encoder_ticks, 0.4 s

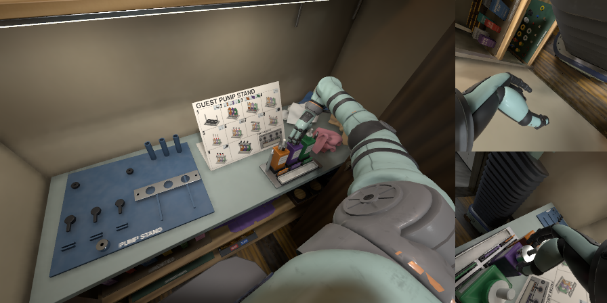R joints 33 66 -16 41 149 -136 -70, 376 -565 980, 0 0 -100, -10 100 0, 43, tips 13 12 105, 20 67 105, 5 67 105. L joints -38 8 -3 86 10 -45 1, 24 325 612, -48 23 -85, -86 5 50, 39, tips 13 -4 104, 12 -75 105, 6 -36 62. Torso joints 352. Base. Head -31 46. Camera 75 -44 1482, 57 -36 -74, -52 -85 2
2424,2804,1868,2520,3739,506,1252,43,13,12,105,20,67,105,5,67,105,1614,2135,2009,3026,2162,1538,2057,39,13,-4,104,12,-75,105,6,-36,62,352,0,0,2048,1691,2572

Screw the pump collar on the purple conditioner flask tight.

2417,2806,1872,2527,3738,516,1257,29,13,19,105,20,59,106,5,59,105,1614,2135,2009,3026,2162,1538,2057,39,13,-4,104,12,-75,105,6,-36,62,352,0,0,2048,1691,2572
